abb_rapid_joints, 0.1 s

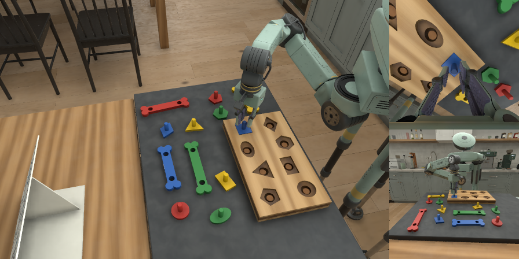R joints 54 108 -61 125 -59 102 10, 546 79 82, 0 0 -100, 93 -37 0, 24. Torso joints 454. Base. Camera 555 789 822, 15 -64 -75, -98 -22 -1
MoveAbsJ [54.4,107.5,-61.2,125.2,-58.6,101.6,10.2], vmax, fine, tool0;
g_MoveTo 23.8;
Set_torso [454.1];
Set_base [0.0,0.0,0.0];

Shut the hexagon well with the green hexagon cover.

MoveAbsJ [55.5,107.5,-60.5,120.6,-59.0,104.6,5.4], vmax, fine, tool0;
g_MoveTo 26.9;
Set_base [-0.1,-0.1,0.0];
